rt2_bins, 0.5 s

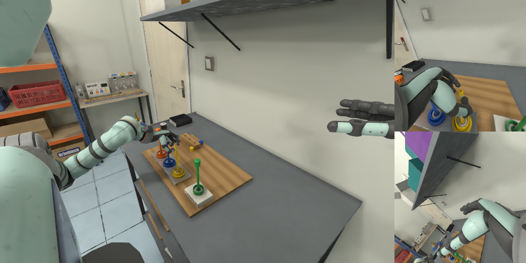R 424 -161 452, -16 99 -5, 99 15 -6, 81, tips 13 -10 103, 18 89 104, 3 90 105. L 442 305 160, 37 -58 -73, -86 -51 -4, 17, tips 14 -19 91, 14 -59 92, 6 -37 62. Base. Camera 147 -207 548, 54 69 -48, 78 -63 -3

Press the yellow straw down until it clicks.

0 128 128 128 128 128 128 0 128 128 128 128 128 128 128 128 128 116 120 135 126 133 128 202 128 128 128 128 128 128 128 128 128 128 128 128
